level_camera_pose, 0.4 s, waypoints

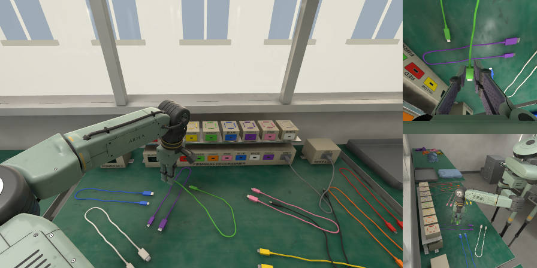R -108 470 464, -14 99 7, -44 0 -90, 16. Base. Camera 567, 0 54 84, 100 0 0
R473618366486599507456500410016 B500500500

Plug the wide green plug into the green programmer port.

R473617366486599507456500410000 B503507500
